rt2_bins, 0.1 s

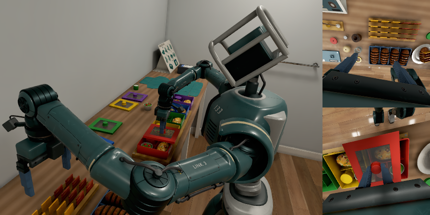R 367 -216 104, 0 1 -100, -2 100 1, 26. L 498 421 279, 1 0 -100, -18 -98 0, 102. Base. Camera 127 818 714, 22 -88 -42, -96 -27 8

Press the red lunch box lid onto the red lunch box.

0 128 128 128 128 128 128 231 128 128 128 128 128 128 19 128 128 128
